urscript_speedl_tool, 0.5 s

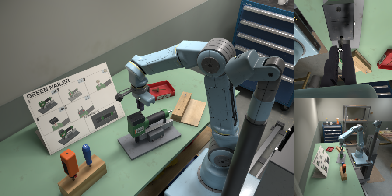R -31 787 891, 2 100 -3, -65 4 76, 8. Base. Camera 1016, 0 64 77, 100 0 0

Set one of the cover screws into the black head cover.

speedl(in_tool([0.001, 0.001, 0.009, 0.00, 0.00, 0.00]), a=5)
rq_move(255)
set_base([0.000, 0.000, 0.000])
